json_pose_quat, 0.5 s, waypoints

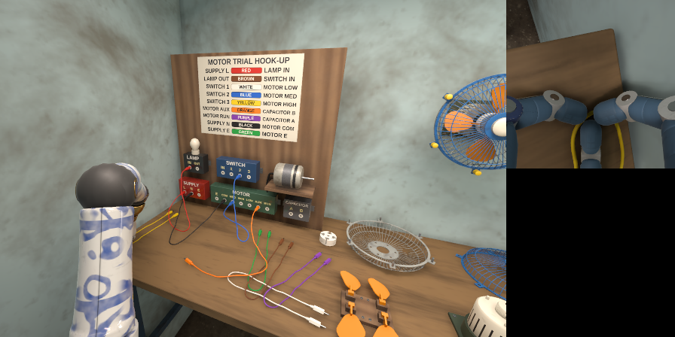R 363 384 2, -16 42 -89, 65 72 22, 8, tips 0 -12 130, 10 6 129, -10 6 129. Base. Camera -65 -306 547, 88 35 -33, 37 -93 2
{"arm": {"position": [0.363, 0.384, 0.002], "rotation": [0.149, -0.327, -0.916, -0.176], "gripper": 0.008, "thumb": [0.000, -0.012, 0.130], "index": [0.010, 0.006, 0.129], "middle": [-0.010, 0.006, 0.129]}, "base": [0.000, 0.000, 0.000]}

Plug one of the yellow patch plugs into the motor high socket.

{"arm": {"position": [0.364, 0.385, -0.003], "rotation": [0.148, -0.327, -0.916, -0.178], "gripper": 0.003, "thumb": [0.000, -0.010, 0.132], "index": [0.008, 0.004, 0.132], "middle": [-0.008, 0.005, 0.132]}}
